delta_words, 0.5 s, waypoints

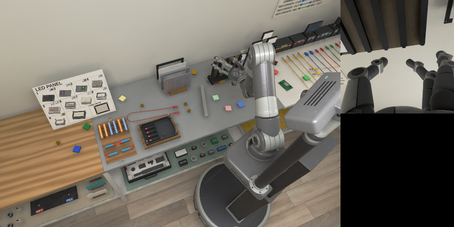R 387 1107 1143, -35 -2 94, -92 -19 -35, 49, tips 0 -38 176, 30 106 171, 0 35 178, -30 106 171. Base. Camera 1334, 0 84 54, 100 0 0

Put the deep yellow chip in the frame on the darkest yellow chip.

R left 6 up 75 near 33 tipnear 15 cw 6 tipleft 13 open 6t500497500i500518486m500504500r500518487 B500500500
